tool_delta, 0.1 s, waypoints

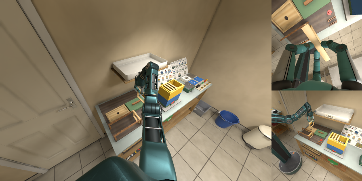R 47 499 540, 5 100 3, 91 -3 -42, 20, tips 0 -17 150, 19 11 153, -14 8 150. Base. Head 55 42. Camera 1741, 0 67 75, 100 0 0

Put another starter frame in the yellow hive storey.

R504503502500499500486t500504498i487493494m507495496 B548500499 E496500
